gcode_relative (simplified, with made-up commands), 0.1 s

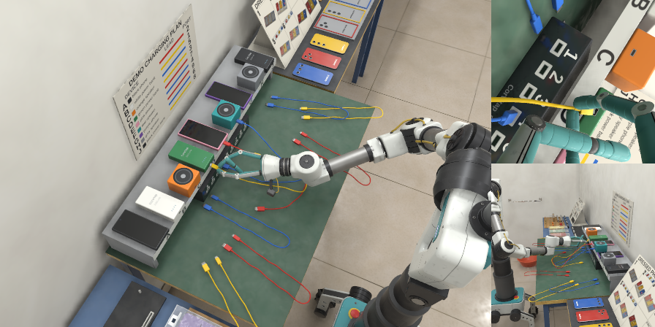R 677 -134 94, 92 32 -23, 22 7 97, 33, tips 0 53 154, 7 3 198, -7 3 198. Base. Camera 223 572 1385, 25 -49 -83, -90 -44 -1

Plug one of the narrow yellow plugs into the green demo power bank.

G91 G1 X-2.1 Y0.4 Z0.8 A0.2 B1.0 C0.0 S17.8
